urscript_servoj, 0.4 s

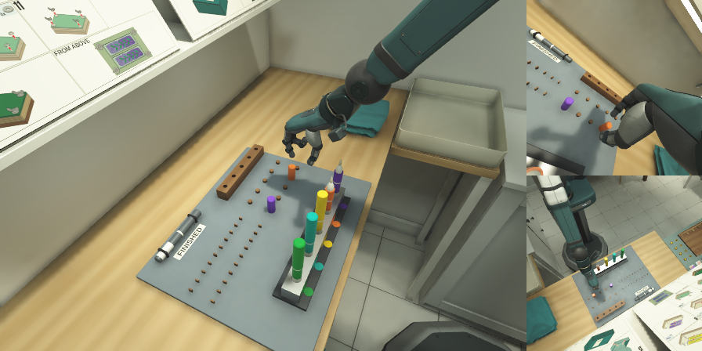R joints 7 38 108 -3 -1, 639 -59 931, 0 -1 -100, 99 -12 0, 20, tips 15 23 124, 15 71 126, 7 43 74. Torso joints 682. Camera 434 451 1383, 38 -62 -68, -87 -49 -4
servoj([0.1262, 0.6587, 1.8834, -0.0448, -0.0137])
rq_move(203)
set_thumb([0.015, 0.023, 0.124])
set_index([0.015, 0.071, 0.126])
set_middle([0.007, 0.043, 0.074])
set_torso([0.682])

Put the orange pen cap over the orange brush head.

servoj([0.1806, 0.8385, 1.7002, -0.0420, -0.0034])
rq_move(204)
set_thumb([0.015, 0.022, 0.124])
set_middle([0.007, 0.043, 0.075])
